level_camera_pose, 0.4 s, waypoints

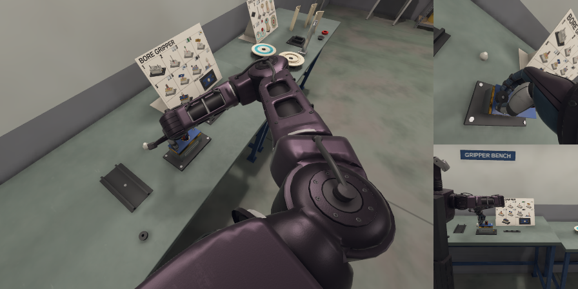R -163 519 349, 5 99 -9, -51 11 85, 24, tips 11 19 105, 20 55 105, 4 55 105, -8 34 48, -18 34 43. Base. Camera 617, 0 83 56, 100 0 0
R459630337505599491449511585024t500500500i500500500m500500500r500500500l500500500 B500500500

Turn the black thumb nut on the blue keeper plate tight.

R459630337505599491448510585029t501500500i500505500m501505500r500500504l500499504
